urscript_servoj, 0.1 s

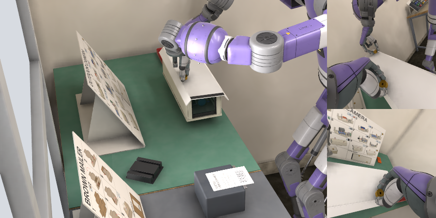R joints 105 56 -86 134 51 -104 107, 435 -208 126, 0 0 -100, 82 -57 0, 22, tips 15 28 124, 24 64 125, 7 65 125, -10 40 66. L joints 106 18 -82 64 116 -78 -69, 527 -20 126, 0 -1 -100, 37 93 -1, 20, tips 15 -29 124, 24 -64 125, 6 -64 125, -10 -40 66. Torso joints 463. Base. Camera 908 1471 959, -17 -83 -53, -97 24 -6
servoj([1.8387, 0.9852, -1.5039, 2.3405, 0.8874, -1.8152, 1.8710]) # right
rq_move(198) # right
set_thumb([0.015, 0.028, 0.124]) # right
set_index([0.024, 0.064, 0.125]) # right
set_middle([0.007, 0.065, 0.125]) # right
set_ring([-0.010, 0.040, 0.066]) # right
servoj([1.8522, 0.3089, -1.4317, 1.1216, 2.0330, -1.3598, -1.1959]) # left
rq_move(201) # left
set_thumb([0.015, -0.029, 0.124]) # left
set_index([0.024, -0.064, 0.125]) # left
set_middle([0.006, -0.064, 0.125]) # left
set_ring([-0.010, -0.040, 0.066]) # left
set_torso([0.463])
set_base([0.000, 0.000, 0.0000])

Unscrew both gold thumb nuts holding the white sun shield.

servoj([1.8385, 1.0051, -1.5034, 2.3520, 0.8774, -1.7802, 1.8248]) # right
rq_move(203) # right
set_thumb([0.015, 0.032, 0.124]) # right
set_index([0.024, 0.063, 0.125]) # right
set_middle([0.006, 0.063, 0.125]) # right
set_ring([-0.010, 0.040, 0.065]) # right
servoj([1.8511, 0.3290, -1.4348, 1.1582, 2.0185, -1.3255, -1.1386]) # left
rq_move(240) # left
set_thumb([0.016, -0.034, 0.123]) # left
set_index([0.023, -0.063, 0.125]) # left
set_middle([0.006, -0.063, 0.125]) # left
set_ring([-0.010, -0.040, 0.065]) # left
set_base([0.000, 0.000, -0.0001])
